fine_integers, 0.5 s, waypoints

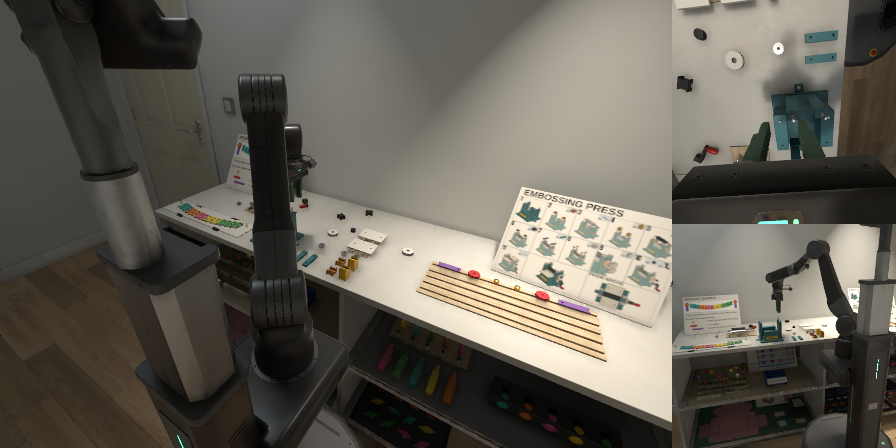R 501 300 189, 1 0 -100, -100 0 -1, 36. Base. Camera -311 -365 654, 75 45 -49, 52 -85 1
50083,29985,18906,-22148,22199,-25,3591,0,0,0

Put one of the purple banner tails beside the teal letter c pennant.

54015,10767,15908,-22204,22164,-42,3591,1,11,2
